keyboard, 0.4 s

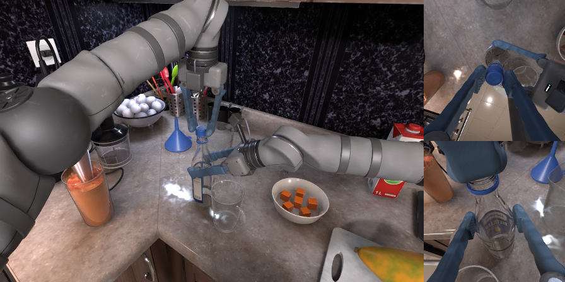R -28 403 509, -74 51 43, 50 0 87, 62. L -26 284 508, -4 100 5, 92 5 -40, 30. Camera 538, 0 54 84, 100 0 0

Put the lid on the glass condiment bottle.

R> x9 L> f7 x29
